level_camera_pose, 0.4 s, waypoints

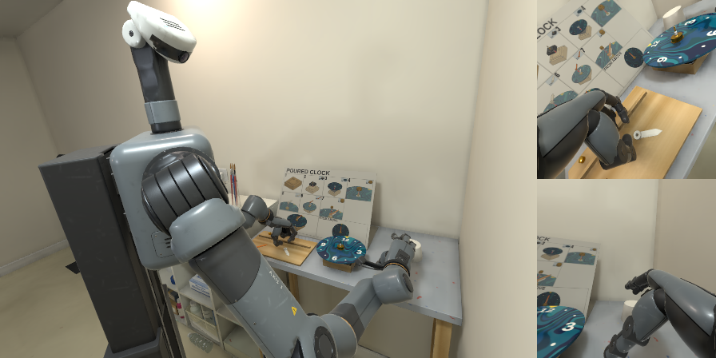R 329 515 720, 7 60 80, 72 -59 38, 96, tips 17 -13 122, 29 104 124, 6 107 125, -18 107 121. L 1 562 907, 1 100 0, -82 1 -57, 9, tips 17 -29 108, 26 -64 109, 6 -43 74, -13 -40 67. Base. Camera 592, -3 30 95, 99 11 0
R582629430507560580572441538096t500500500i500500500m500500500r500500500 L500640477501600500418501443009t500500500i500500500m500500500r500500500 B500500500

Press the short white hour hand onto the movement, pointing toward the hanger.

R582629430507559580572441538096i500502500 L500645475501600500418501443009i500501500r500500499
